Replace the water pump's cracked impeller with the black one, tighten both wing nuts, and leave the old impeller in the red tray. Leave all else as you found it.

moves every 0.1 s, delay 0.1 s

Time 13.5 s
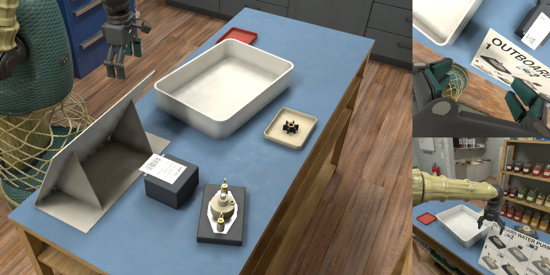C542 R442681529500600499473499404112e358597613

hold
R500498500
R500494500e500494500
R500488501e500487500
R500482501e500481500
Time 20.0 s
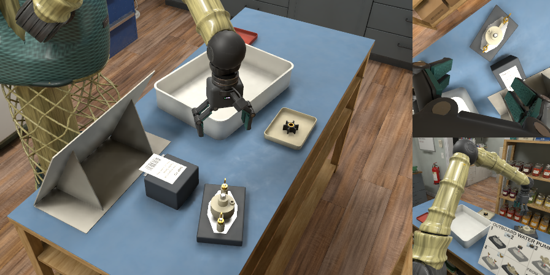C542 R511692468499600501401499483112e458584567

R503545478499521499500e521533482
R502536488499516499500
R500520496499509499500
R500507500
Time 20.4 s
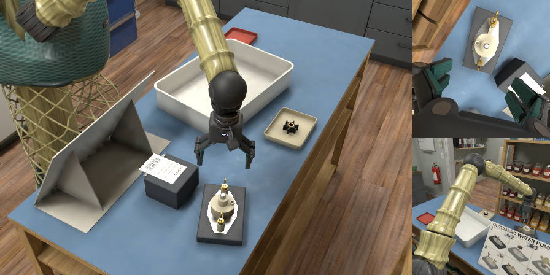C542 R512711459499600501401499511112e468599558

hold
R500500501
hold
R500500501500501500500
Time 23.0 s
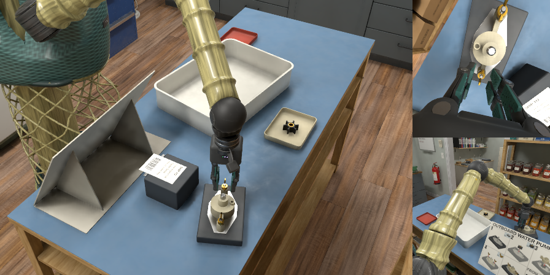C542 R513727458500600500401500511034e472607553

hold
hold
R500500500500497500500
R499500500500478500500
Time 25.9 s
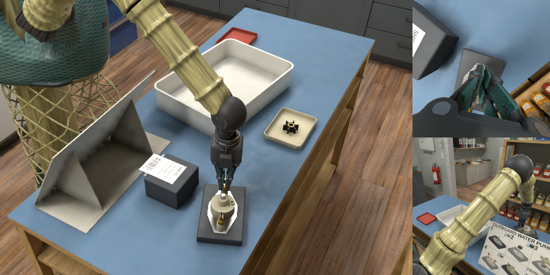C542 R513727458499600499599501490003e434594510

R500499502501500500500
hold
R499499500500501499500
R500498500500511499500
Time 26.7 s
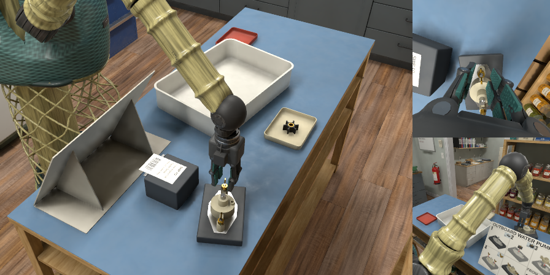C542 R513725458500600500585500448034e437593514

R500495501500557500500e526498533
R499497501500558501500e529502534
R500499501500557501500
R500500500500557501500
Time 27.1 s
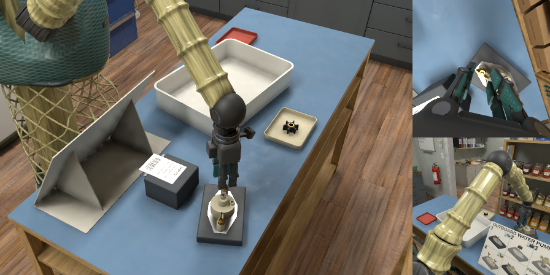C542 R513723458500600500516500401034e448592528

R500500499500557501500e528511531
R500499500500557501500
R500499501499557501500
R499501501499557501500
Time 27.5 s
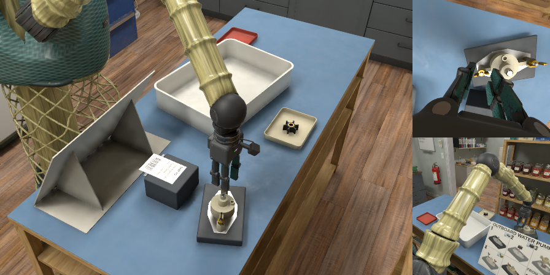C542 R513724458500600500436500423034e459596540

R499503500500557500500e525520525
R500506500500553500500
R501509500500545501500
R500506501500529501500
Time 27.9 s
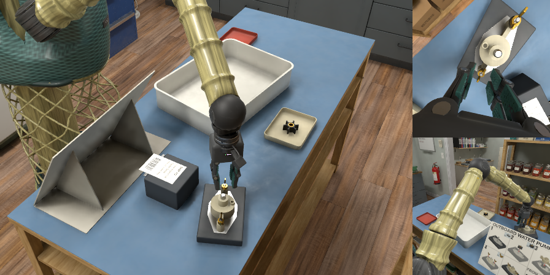C542 R513726458500600500400500493034e469604551

hold
hold
R499499500500500500500
R500500500
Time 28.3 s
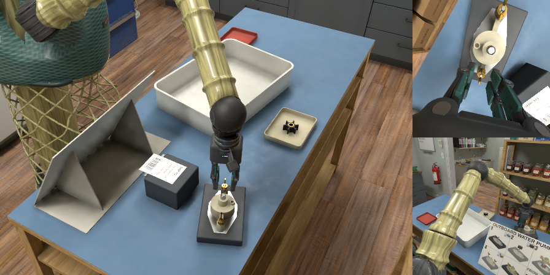C542 R513727458500600500401500511034e472607553

R500500500500500500466
hold
hold
hold
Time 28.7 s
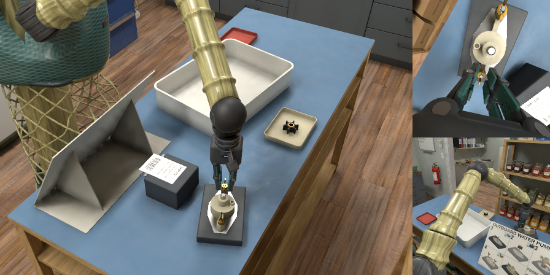C542 R513727458500600500401500511008e472607553

hold
hold
R500500501500498500500
R500500501500482500500
R499500501500462499500
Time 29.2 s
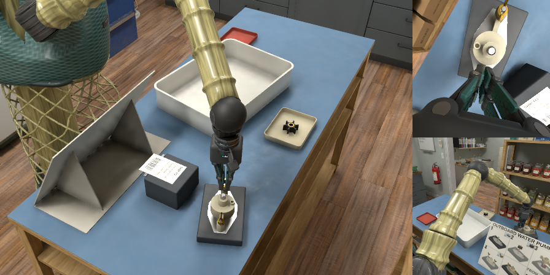C542 R513727458500600500400499507003e472607553

R499500501500450499500e482483481
R499500501500447499500
R499500501500447499500
R499500501500447499500e478486476
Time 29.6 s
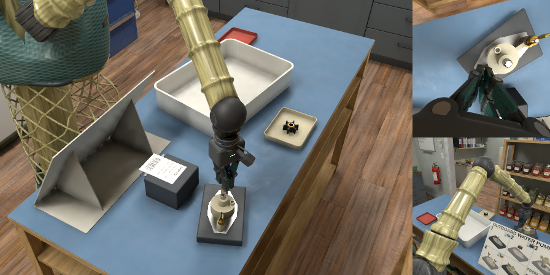C542 R513727458499600500420499439003e465601545

R499500501500447499500
R499500501500447499500
R499500501501447499500
R499500501501447499500
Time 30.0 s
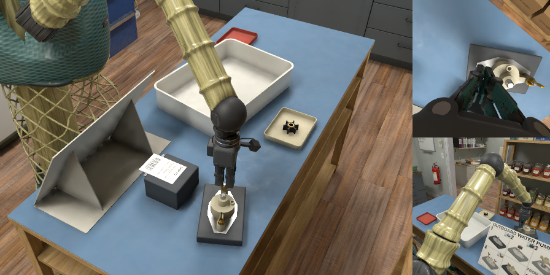C542 R513727458499600499486499401003e456595535

R499500501501447499500e475494472
R499499501501447499500
R499499501501447499500
R499499501501448499500
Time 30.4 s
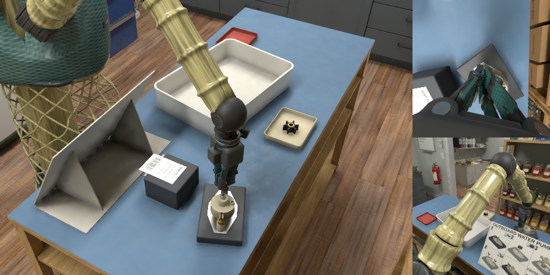C542 R513727458499600499561500421003e446593524

R499499501501448499500
R500499501501448499500e475504471
R500499501501464499500
hold
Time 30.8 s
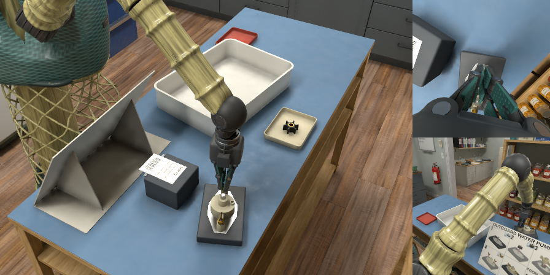C542 R513726458499600499599500483003e435593512

hold
R500499501501500500528
hold
hold
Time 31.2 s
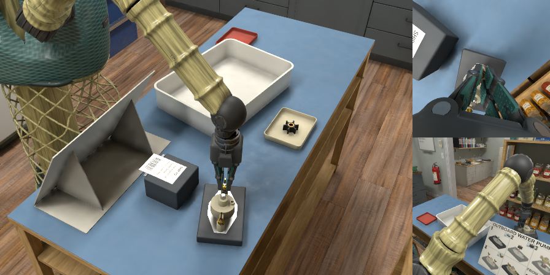C542 R513726458500600499599500489019e434594510

hold
hold
R499498501500511500500
R499496501500524500500
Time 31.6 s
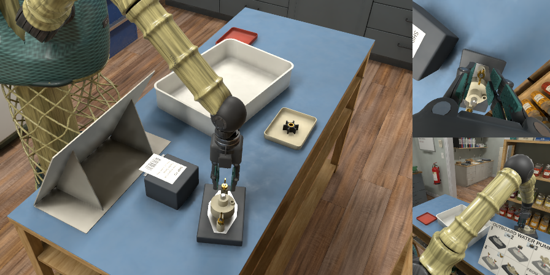C542 R513726458500600500599500487034e433594510

R500494501500539500500
R500493501500550500500
R500494501500556500500e526496533
R500495501500558501500
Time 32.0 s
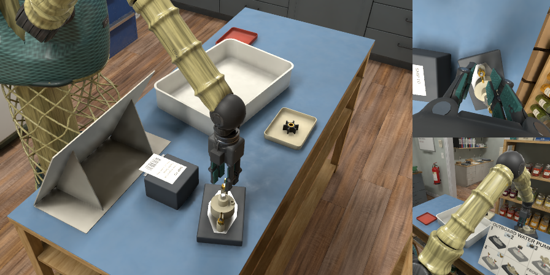C542 R513724458500600500573500431034e439592517

R501497501500558501500
R500499500500557501500
R499500500500557501500
R500499500500557500500e527510531
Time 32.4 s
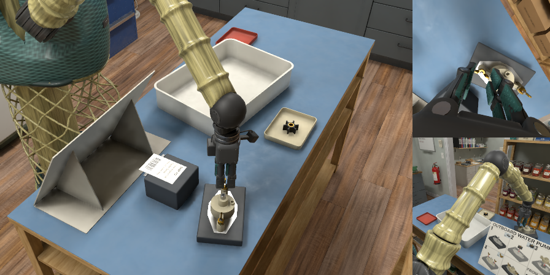C542 R513723458500600500505500400034e451592531

R500499501500557500500
R500499501500557501500
R499501500500558501500
R500504500500558501500
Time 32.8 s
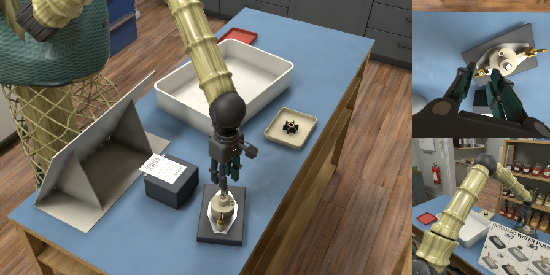C542 R513723458500600500421500438034e461597543

R500506501500553501500e524522522
R500508501500546501500e521521519
R500507501500529500500e513514511
R499503500500511500500e504505504
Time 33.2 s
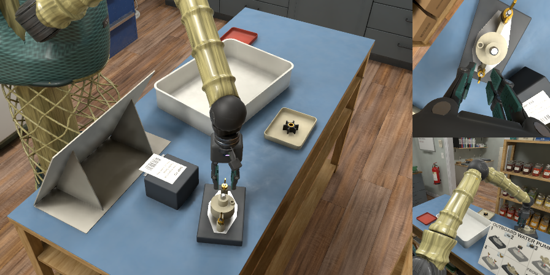C542 R513726458500600500400500507034e471606553

hold
hold
R501499501500500500466
hold
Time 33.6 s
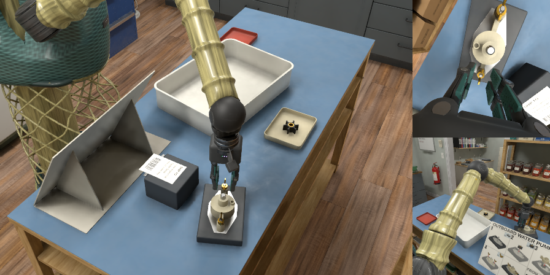C542 R513727458500600500401500511033e472607553

hold
hold
R499499500500498500500
R499499500499482500500
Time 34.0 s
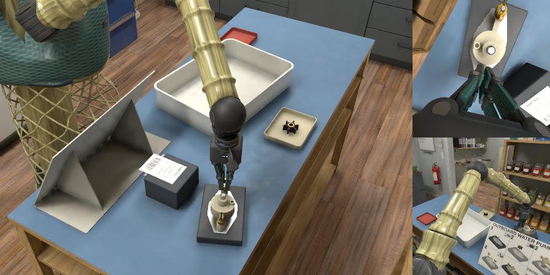C542 R513727458500600500401500511003e472607553

R499499500499462500500
R499499500500450499500e482483480
R499499500500447499500
R499499500500447499500
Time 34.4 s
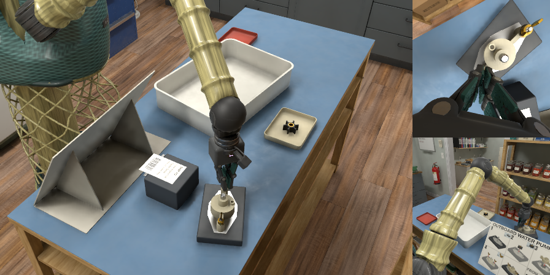C542 R513727458500600500410500456003e468603548

R499499501500447499500
R499499501500448499500e477487476
R499499501500448499500
R499499501500448499500
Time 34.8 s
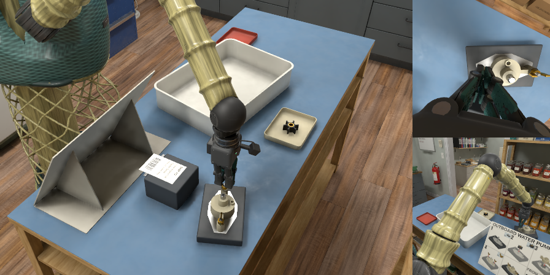C542 R513727458499600500468500405003e458596538

R499499501501447499500
R499499501501448499500e475494471
R499499501501448499500
R499499501501447499500
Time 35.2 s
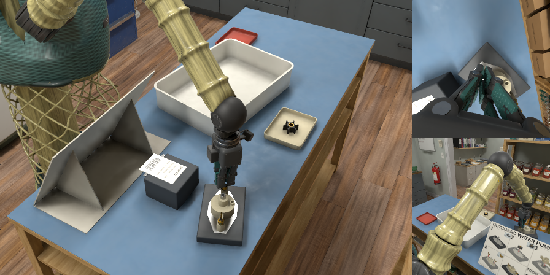C542 R513726458499600499544500410003e448593527

R499499501501447499500
R499499501501448499500e474501471
R499499501501449499500
R499499501501465499500
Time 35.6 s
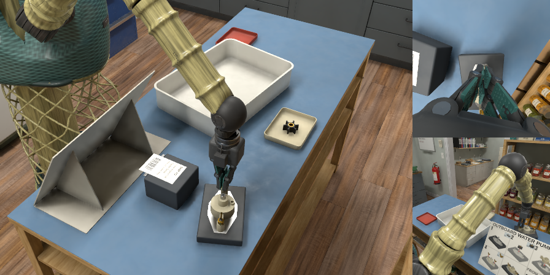C542 R513726458499600499595500467003e438593515

R499499501501486499500
hold
R499499501501500500500
hold
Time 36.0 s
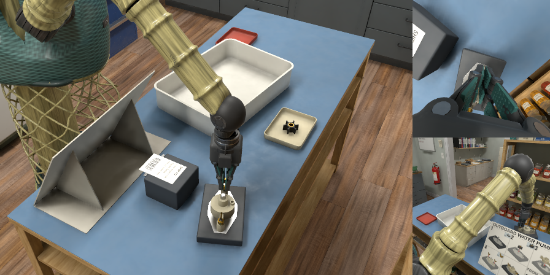C542 R513726458500600499599500489003e433593510

R499499501501500500528
hold
hold
hold
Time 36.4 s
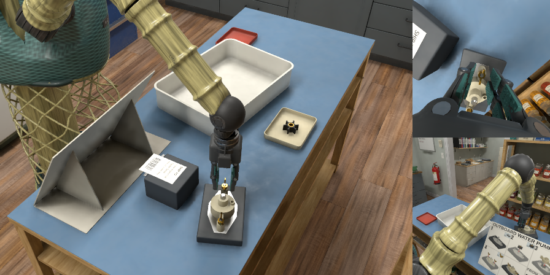C542 R513726458500600500599500489034e433594510

R500499501500501500500
R500497501500511500500
R500495501500524500500
R500494501500539501500
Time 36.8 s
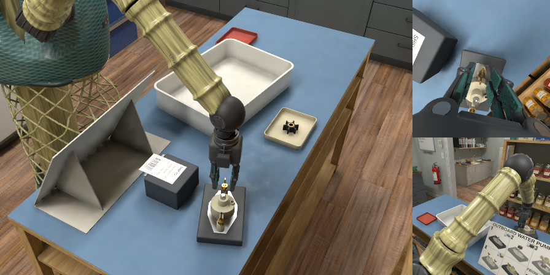C542 R513726458500600500598500478034e433593510

R500493501500551501500e524495530
R500494501500556500500e527497534
R500496501500557500500
R499498500500557501500
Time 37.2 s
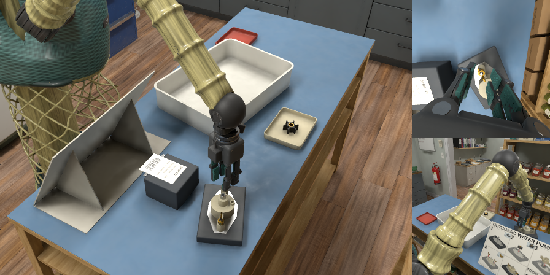C542 R513723458500600500556500417034e442591522

R500499500500557501500
R500499501500558501500
R500499501500558501500e528510531
R500499501500557500500
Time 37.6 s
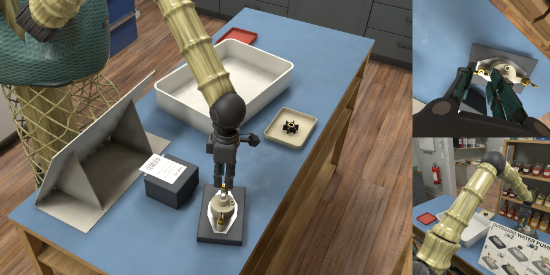C542 R513723458500600500484500401034e453593534

R500500500500557500500
R499501500500558501500e526518528
R499503500500557501500
R501506501500552501500
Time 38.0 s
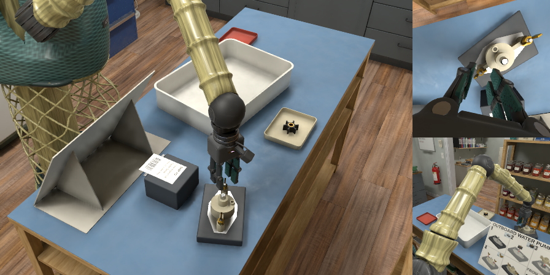C542 R513723458500600500410500457034e464599546

R500508500500546501500
R500507500500529500500e513515511
hold
R499499501500502500500
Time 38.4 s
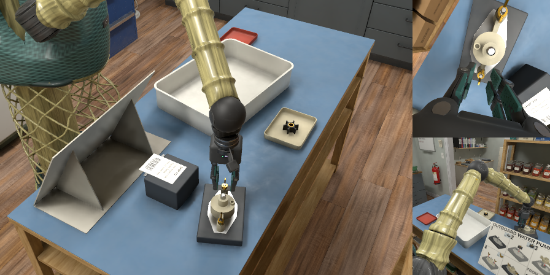C542 R513727458500600500401500511034e472607553

hold
hold
R501500501500499500466
hold
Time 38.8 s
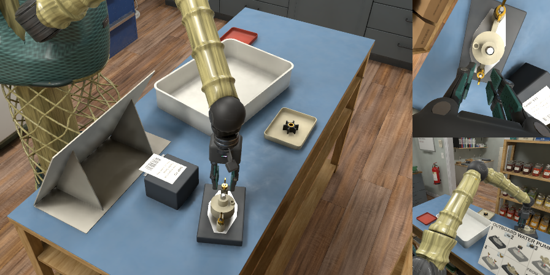C542 R513726458500600500401500512034e472607554

hold
R499499500
hold
hold
R499499500499499500500
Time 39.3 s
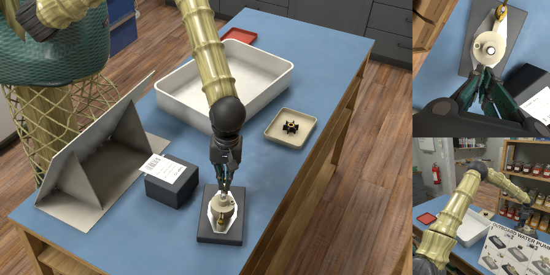C542 R513726458500600500401500511003e472607553

R499499500499483500500
R499499500499462500500
R499499500499450500500e482483481
R499499500500447499500
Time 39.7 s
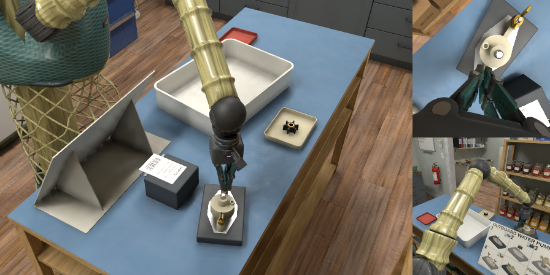C542 R513726458500600500403500475003e469604550

R499499501500447499500e479484478
R499499501500447499500
R499499501500447499500
R499499501500447499500
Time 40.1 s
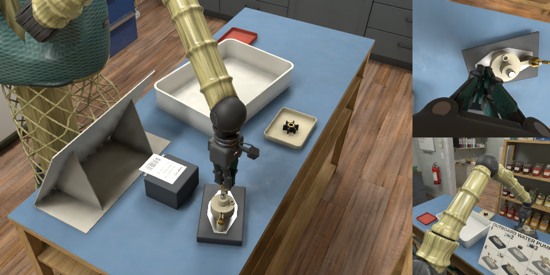C542 R513726458499600500450500414003e461598541

R499499501500447499500e476490474
R499499501500447499500
R499499501501447499500
R499499501501448499500e474495471
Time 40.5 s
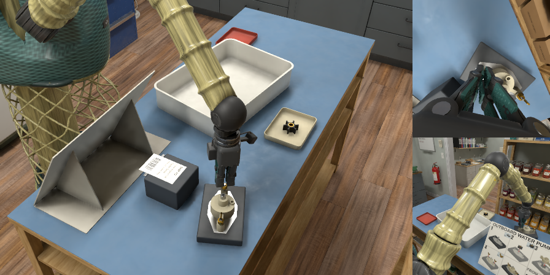C542 R513726458499600499526499403003e451594530

R499499501501448499500
R499499502501447499500
R499499502501447499500
R499499502501449499500e475503471
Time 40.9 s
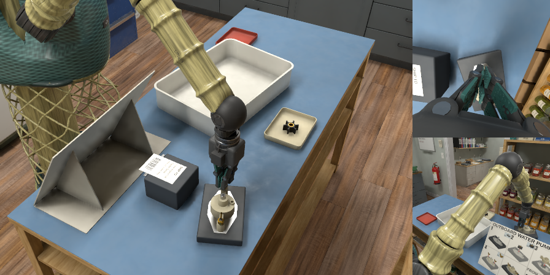C542 R513726458499600499586500450003e441593518

R499499501501465499500
R499499502501485500500
hold
hold
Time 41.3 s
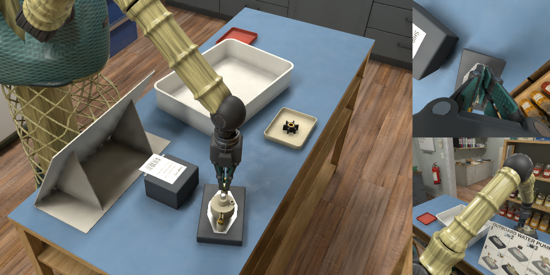C542 R513726458500600499599500490003e434593511

R500499501500500500500
hold
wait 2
R499499501500501500528
hold
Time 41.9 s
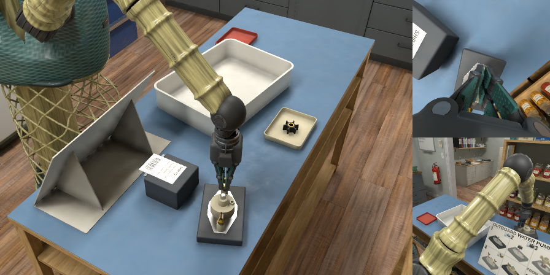C542 R513726458500600499599500490004e434593511

R499498501501501500500
hold
R500499501501503500500
R500498501500514500500
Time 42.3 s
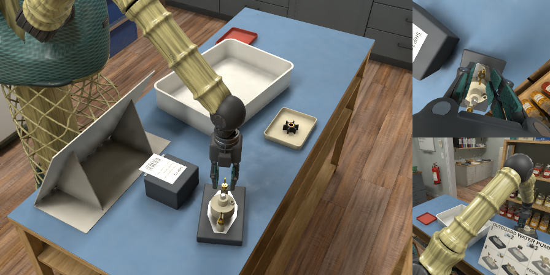C542 R513726458500600500599500489034e433593510

R500496501500528500500
R500493501500543500500
R499493501500553500500
R500494501500557501500e527497534
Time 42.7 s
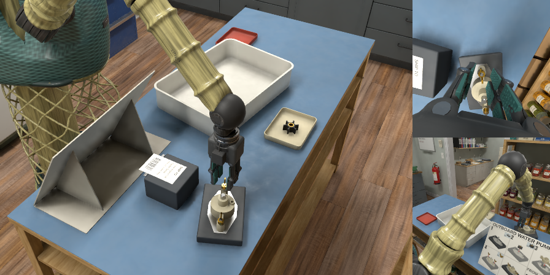C542 R513724458500600500582500443034e437592516

R500496500500558501500e530501535
R501498500500558501500e529504533
R500499501500557501500
R499500500500557501500
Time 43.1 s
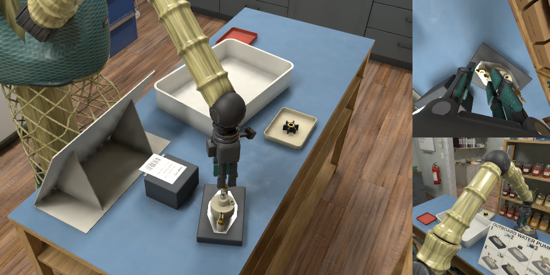C542 R513723458500600500509500400034e449592530

R500500500499556501500
R500500500499558501500e527514530
R500499501500558500500
R500501501500557500500e525518526
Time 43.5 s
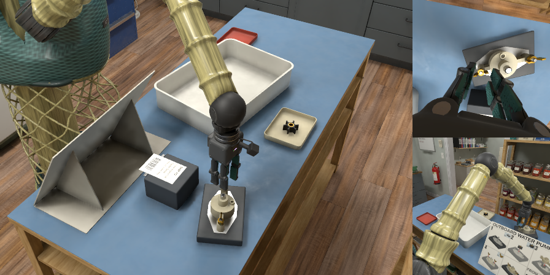C542 R513723458500600500431500428034e460596542

R499504500500556501500
R500507500500551501500
R500508500500541500500e517519515
R499505500500524500500e510512509
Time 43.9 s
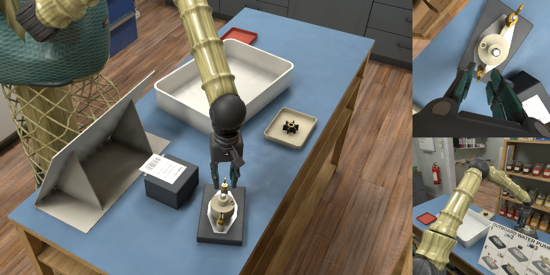C542 R513725458500600500400500498034e470604552

hold
hold
hold
R500500501500500500466
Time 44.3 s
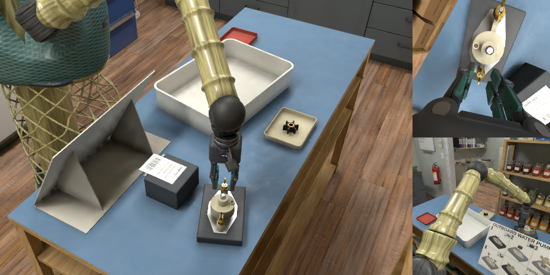C542 R513726458500600500401500511034e472607554

hold
hold
R500499500
hold
